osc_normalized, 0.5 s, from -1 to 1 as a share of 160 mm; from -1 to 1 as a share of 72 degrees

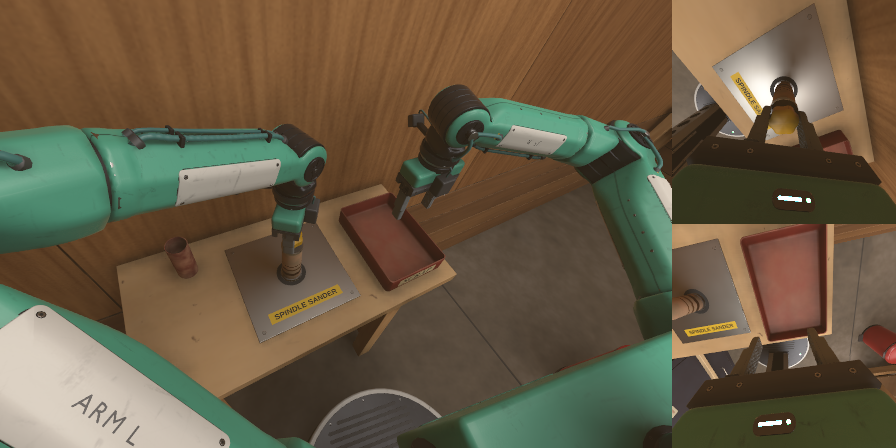R 494 -36 198, 1 0 -100, 20 -98 1, 68. L 507 212 140, 0 1 -100, 91 -42 0, 38. Base. Camera 161 296 638, 57 -28 -77, -30 -95 13

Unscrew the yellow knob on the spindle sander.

[-0.001, -0.002, 0.004, 0.000, 0.000, 0.000, -0.23, -0.001, -0.005, 0.002, 0.002, -0.005, 0.494, 0.07, 0.000, 0.000, 0.000]
